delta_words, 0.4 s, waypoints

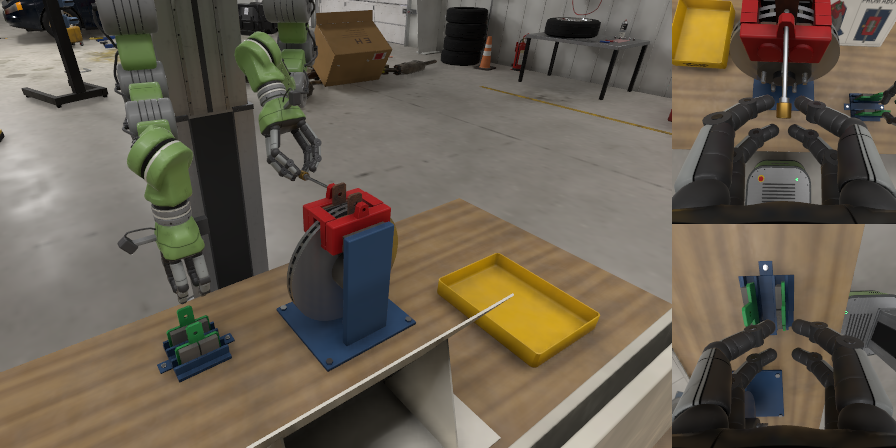R -268 509 621, 0 100 0, -56 0 83, 17, tips 18 -16 146, 18 16 146, -18 16 146, -18 -17 146. L -72 362 819, 35 79 -51, -82 0 -57, 21, tips 18 18 146, 18 -18 147, -18 -13 146, -18 13 146. Base. Camera 640, 0 51 86, 100 0 0

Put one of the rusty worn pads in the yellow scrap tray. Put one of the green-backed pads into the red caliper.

R right 0 open 1t500500500i500500500m500500500r500500500 L right 8 up 25 near 19 tipnear 3 ccw 13 tipleft 5 close 5t500497501i500502500m500497501r500503501 B500500500
